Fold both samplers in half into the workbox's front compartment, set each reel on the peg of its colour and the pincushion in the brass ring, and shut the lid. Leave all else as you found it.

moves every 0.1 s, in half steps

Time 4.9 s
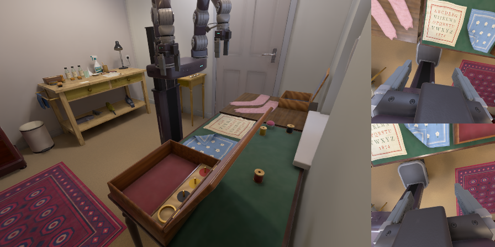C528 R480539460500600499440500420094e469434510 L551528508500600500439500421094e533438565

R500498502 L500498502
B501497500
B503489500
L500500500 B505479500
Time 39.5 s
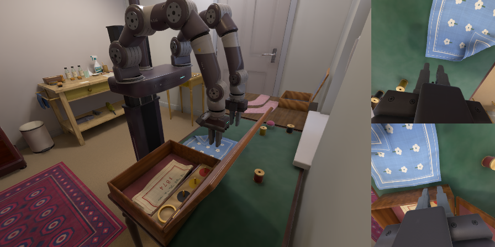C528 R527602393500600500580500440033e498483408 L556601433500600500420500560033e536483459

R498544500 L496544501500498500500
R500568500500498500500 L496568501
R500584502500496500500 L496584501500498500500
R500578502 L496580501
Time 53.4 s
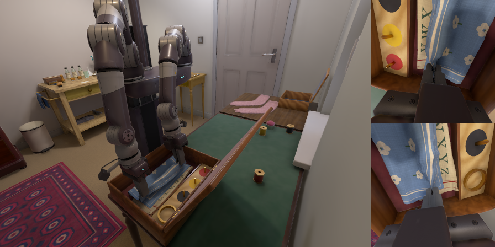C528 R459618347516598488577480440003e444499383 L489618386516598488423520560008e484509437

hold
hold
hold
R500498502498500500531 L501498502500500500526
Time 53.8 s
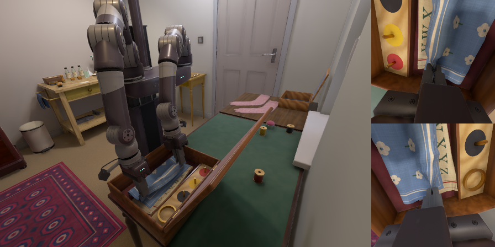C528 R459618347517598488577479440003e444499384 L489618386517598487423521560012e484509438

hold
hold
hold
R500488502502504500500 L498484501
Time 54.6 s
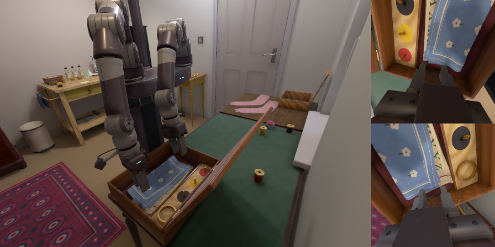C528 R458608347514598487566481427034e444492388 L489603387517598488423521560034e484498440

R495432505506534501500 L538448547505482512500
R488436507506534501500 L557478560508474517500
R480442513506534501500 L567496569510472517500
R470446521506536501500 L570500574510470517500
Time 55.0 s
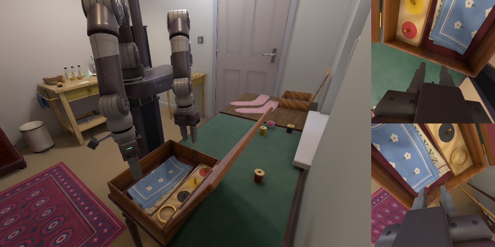C528 R456596348511599487547484413034e444479390 L500598398508600494413510548034e494487445

R462450527506534501500 L571502576509470515500
R455454532506534501500 L573502577506470510500
R452456533506534501500 L572504574501472502500
R452456533506534501500 L573504577498474500500
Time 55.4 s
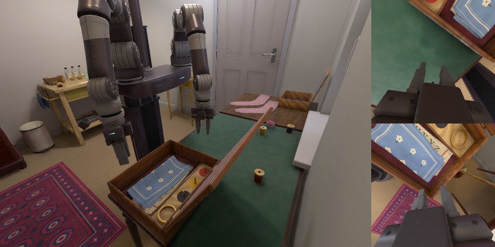C528 R445585355507599489520488403034e439469395 L517600417500600498403501525034e508483450

R455456532506534501500 L573504577498474500500
R453456531506534501500 L575504577499474498500
R452458533506534501500 L576504575497474497500
R454458534506534501500 L576504575497474497500
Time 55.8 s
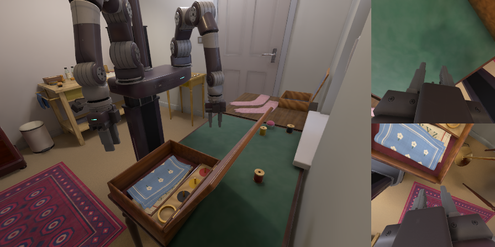C528 R435576362504600491494491401034e435460403 L534601433501600495400502505034e520480458

R454456534506534501500 L575504577497472497500
R452456533508536502500 L575504577497472497500
R452456533506534501500 L575504577499474498500
R454456534506534501500 L576504575499474498500
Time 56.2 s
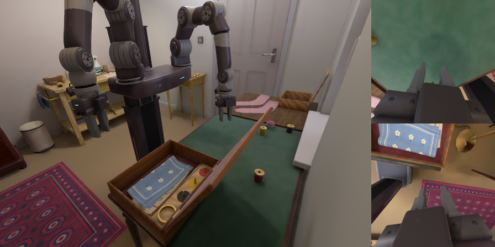C528 R425566368502600494469495405034e431454411 L550602449503600494401502485034e532479468

R454456534508534502500e495488519 L575504577497472497500e565500546
R455456532508534502500 L577506580497472497500
R457458530506532501500 L575508579499474498500
R462466527504528501500 L575506579497474497500
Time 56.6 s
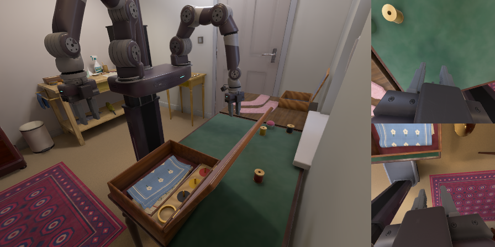C528 R415557374500600498446499416034e429449419 L566603466505599491407502465034e543480481

R472474520503520503500 L575504577497474497500
R482484512503512503500 L573506577499472498500
R492494506502504500500 L574506575499472498500
L576506575497474497500
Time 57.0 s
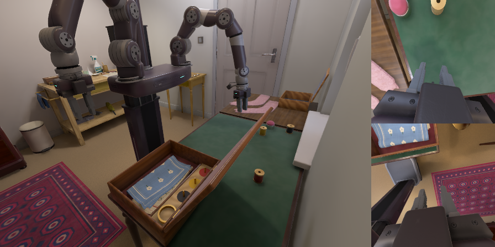C528 R412554377499600500440499420034e429447421 L581604480508599490415502448034e551483495

L576506575497474497500
L575504577499474498500
L575504577499472498500
L574506575497474497500
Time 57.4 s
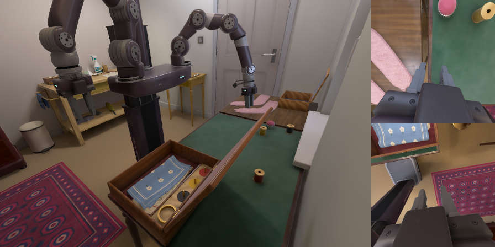C528 R412554377499600500440500420034e429447421 L599605499511599489428501430034e558488507

L572506572497474497500
L563504562499478498500
L544502544500484498500
L527500525500490498500
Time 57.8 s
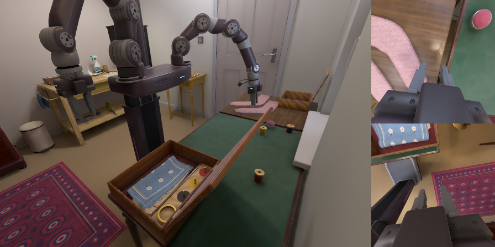C528 R412554377499600500440499420034e429447421 L610606510513599489439500421034e562494516

hold
hold
hold
hold
hold
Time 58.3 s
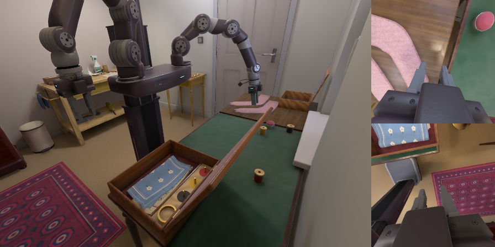C528 R412554377499600500440499420034e429447421 L612607512514598490440500420034e563494516

R498500500 L498498500
hold
R496500499
hold
R498500500
hold
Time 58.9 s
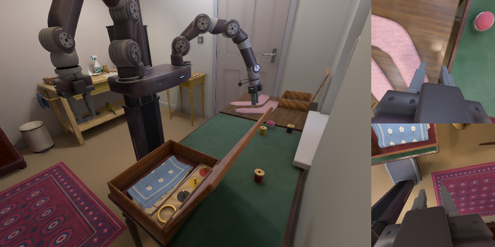C528 R412555376499600500440499420034e429447421 L611606511514598490440500420034e563494516

B506494500
B516484500
L500498494 B527474500
B535467500
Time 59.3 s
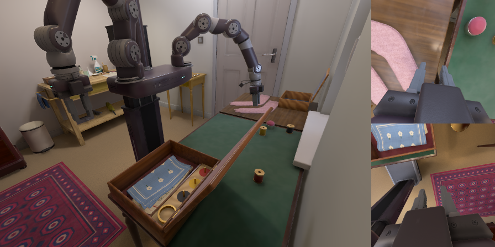C528 R413554369500600499440499420034e430447412 L612606504514598489440500420034e564494507

B539463500
B539462500
B536464500
B531470500
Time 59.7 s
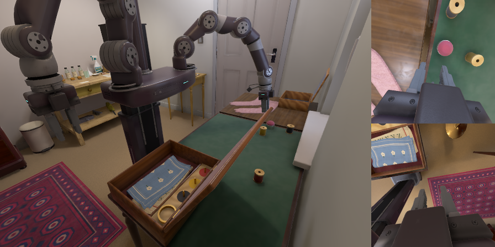C528 R417555343499600500440500420034e434447389 L617607479514599490440500420034e568494484

B522480500
B511490500
hold
hold
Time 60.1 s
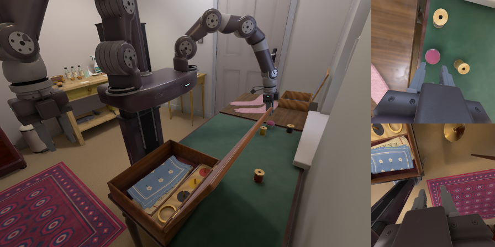C528 R419555335499600500440500420034e436447381 L618606470514599490440501420034e569494476

hold
hold
hold
hold
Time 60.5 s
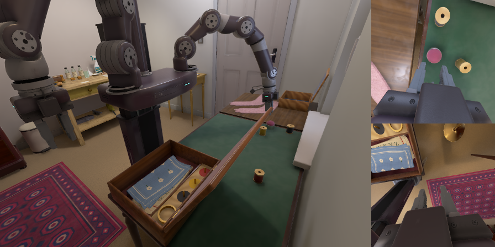C528 R419555336499600500440499420034e436447381 L618606471514598490440500420034e569494476

hold
hold
L502520499500500500532
L506540493
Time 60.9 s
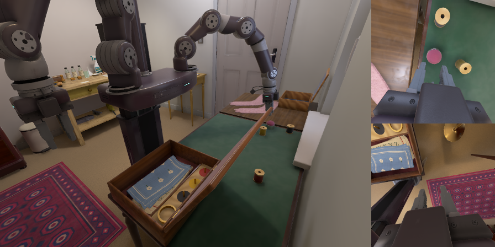C528 R418555336499600500440499420034e436447381 L618608471514599490440500420046e570496476

L509548490
L508546492
L505542495
L503536497
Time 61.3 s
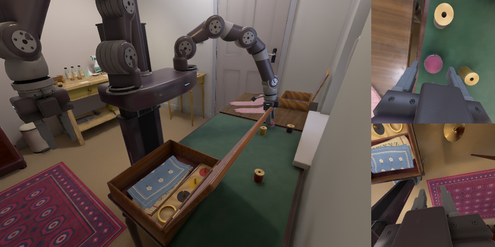C528 R419555336499600500440499420034e436447381 L620619469513599490440500420066e572506475

L503532497
L503526497
L500516498
hold
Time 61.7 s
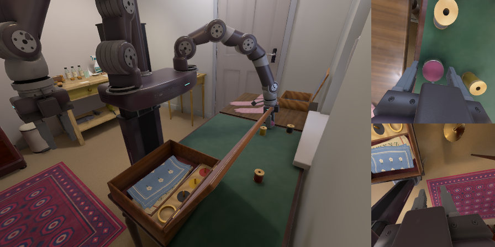C528 R419555336499600500440499420034e436447381 L621625469513599490440500420066e573512475

hold
hold
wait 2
L500498500500500500460
L500498500500500500460
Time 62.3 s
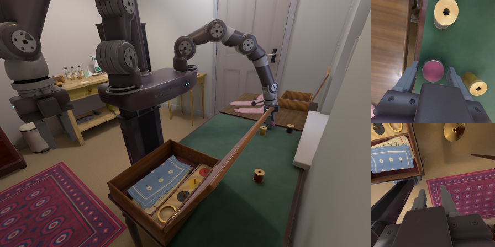C528 R419555336499600500440499420034e436447381 L621625469514599490440500420066e573512475

L498498501500500500460
L498498501500500500490
L498498500500500500490
L498498500500500500490
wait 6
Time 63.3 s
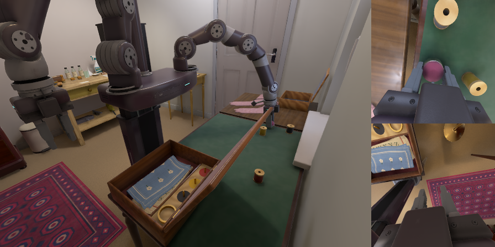C528 R419555336499600500440499420034e436447381 L621625469514599490440500420045e573512474

L490474498
L479448493
L463430482
L448424468
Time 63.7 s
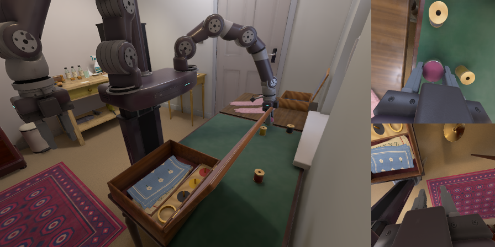C528 R419555336499600500440499420034e436447381 L617616467514598490440501420045e571501473

L436438451501504502500
L428458436503508505500
L423478429503510505500
L422488424503510505500
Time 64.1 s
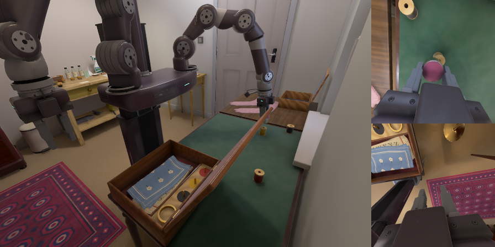C528 R418555336499600500440499420034e436447381 L602606454512599492436501423045e564488464

L422490424503508505500
L424488425501508504500
L425488423501508504500
L423490422503510505500
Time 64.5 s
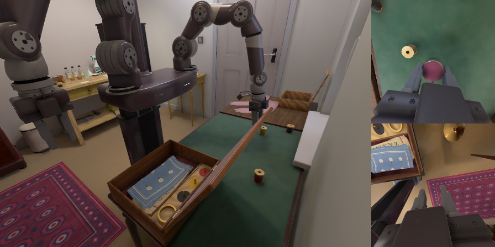C528 R418555336499600500440499420034e436447381 L586604437509599493432502427045e558482450

L422490424503510505500
L422490424501508504500
L423490422501508504500
L425488423503508505500
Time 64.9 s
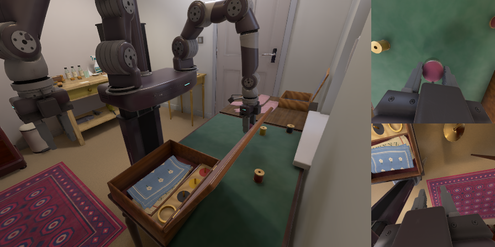C528 R418555336499600500440499420034e436447381 L570602420506600495427501432045e550479435

L423488422503508505500
L423490422501508504500
L421490422501510504500
L420490424503510505500
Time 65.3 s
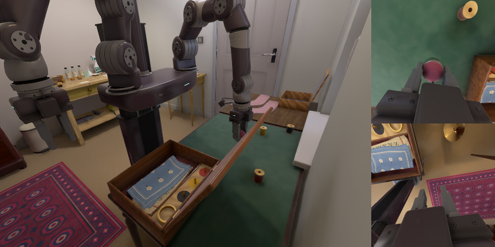C528 R418555336499600500440499420034e436447381 L555600405504600497423501436045e538478423

L420492426503508505500
L419492428501508504500
L416494433501508504500
L413498438501508504500
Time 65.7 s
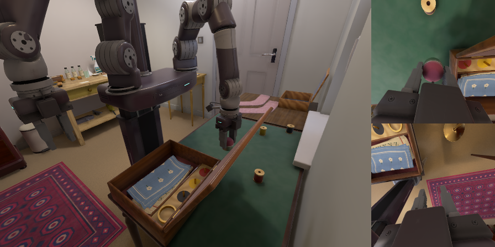C528 R418555336499600500440499420034e436447381 L536599387501600500419501441045e524478414

L407500443500508502500
L406502447498508501500
L409506444498508501500
L414508434496508499500
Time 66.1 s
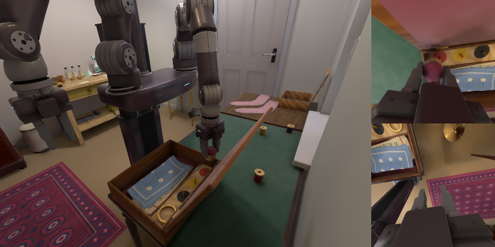C528 R418555336499600500440499420034e436447381 L516600374501600500416501446045e510482407

L422510426494506499500
L429512422492504498500
L433512417490504498500
L435512415488504497500
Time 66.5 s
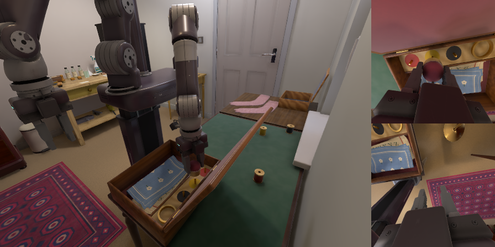C528 R418555336499600500440499420034e436447381 L501602357504600495414501449045e499490401

L434512413488506497500
L435512415489506495500
L437512418489504495500
L439512422490504498500
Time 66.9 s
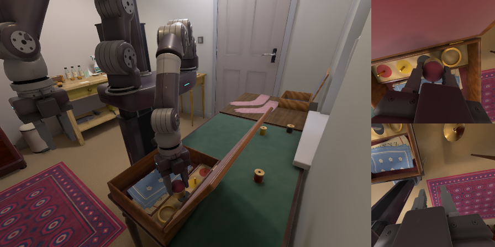C528 R418555336499600500440499420034e436447381 L487605338507599489412501452045e489504397

L453508440492504498500
L471504461494502499500
L485502480
hold
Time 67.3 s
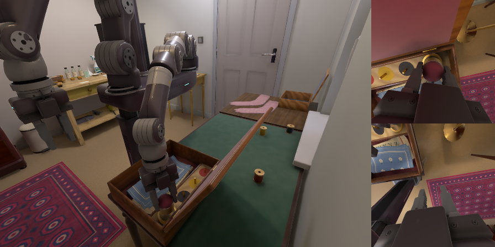C528 R418555336499600500440500420034e436447381 L480606328508599485411501454045e486516396

L500498502498500500500
hold
hold
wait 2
L501498504
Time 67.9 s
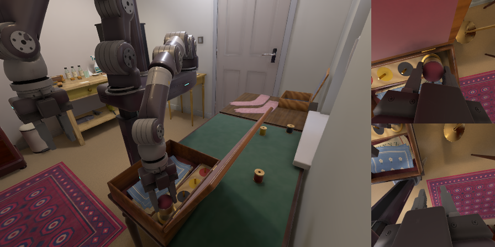C528 R418555336499600500440500420034e436447381 L479607328508598485411500454045e485516396

L503498505
hold
hold
hold
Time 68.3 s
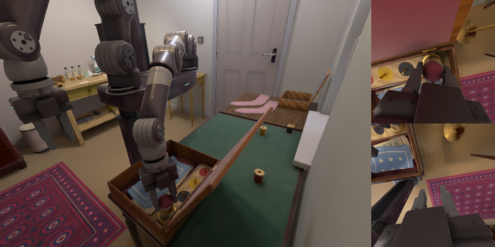C528 R418555336499600500440500420034e436447381 L480607328508598485411500454045e486515396

L499514506
L498528508
L498530508
L500524506
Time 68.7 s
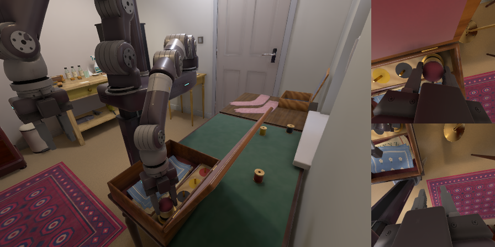C528 R418555336499600500440500420034e436447381 L479612329509598485411501454045e485519397

L501518504
L501516504
L500514502
L500512502
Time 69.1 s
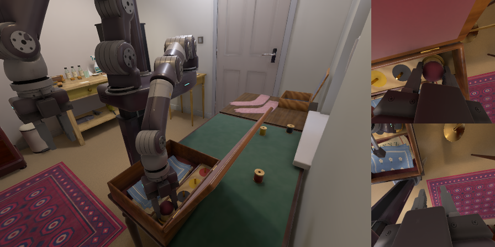C528 R418555336499600500440500420034e436447381 L479616330509598485411501454045e485524397

L500506502
hold
L501500502
hold
L501500502500500500512
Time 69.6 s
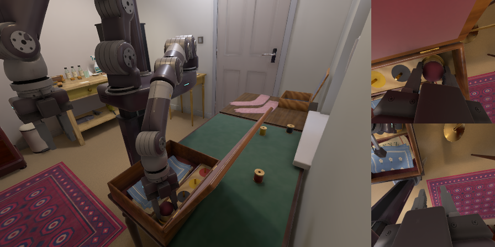C528 R418555336499600500440500420034e436447381 L479617330509598485411500454045e485525397

hold
hold
hold
L500494502
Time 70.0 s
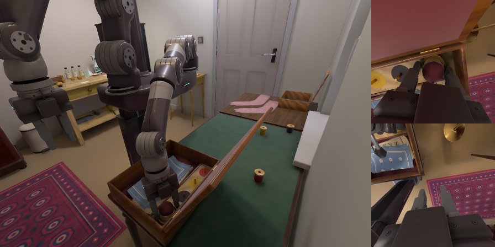C528 R418555336499600500440500420034e436447381 L479617330509598485411501454057e485525397

L500472502
L501448504
L503424511
L513412522
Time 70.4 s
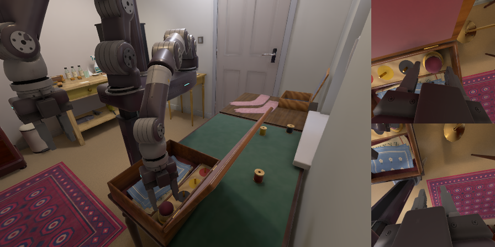C528 R418555336499600500440500420034e436447381 L480604331508598484411500454057e485513397

L536432544503496503500
L559466567505492503500
L573488577507492504500
L577498580507492504500
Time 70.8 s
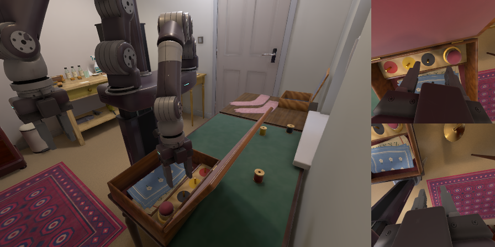C528 R418555336500600500440500420034e436447381 L491598343507599487413499450057e492493400

L576500582507492504500
L575500579508492502500
L575500579508492502500
L575502579507494504500
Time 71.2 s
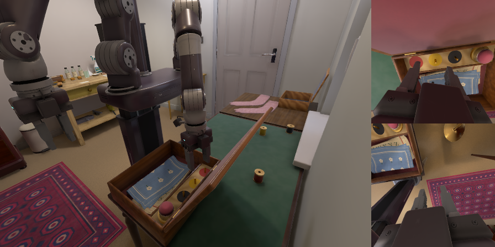C528 R418555336500600500440500420034e436447381 L509598362504600492417499445057e503485404

L574502581507494504500
L576500582506492501500
L577500580506492501500
L575502577508492502500
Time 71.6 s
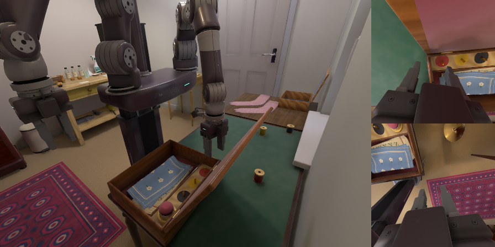C528 R418555336500600500440500420034e436447381 L525599379502600496420499440057e515480410

L577502578508492502500
L578502574506492501500
L583502571502492500500
L586504568499494498500
